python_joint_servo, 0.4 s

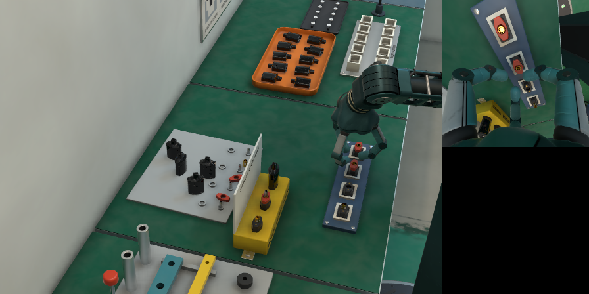R joints -80 -24 130 -39 -100 -104, 170 141 54, -3 -1 -100, -100 9 3, 29, tips 0 -23 136, 20 11 136, -19 11 136. Torso joints 739. Base. Camera -737 895 979, 71 -34 -62, -43 -90 0
arm.servo_j([-1.402, -0.425, 2.273, -0.683, -1.749, -1.810])
arm.gripper.move(0.029)
arm.move_thumb(0.000, -0.023, 0.136)
arm.move_index(0.020, 0.011, 0.136)
arm.move_middle(-0.019, 0.011, 0.136)
torso.move(0.739)
base.move(0.000, 0.000, 0.000)

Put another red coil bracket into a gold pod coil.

arm.servo_j([-1.315, -0.180, 2.329, -0.654, -1.841, -2.195])
arm.gripper.move(0.027)
arm.move_thumb(0.000, -0.022, 0.137)
arm.move_index(0.019, 0.011, 0.137)
arm.move_middle(-0.019, 0.011, 0.137)
base.move(0.000, 0.000, 0.001)
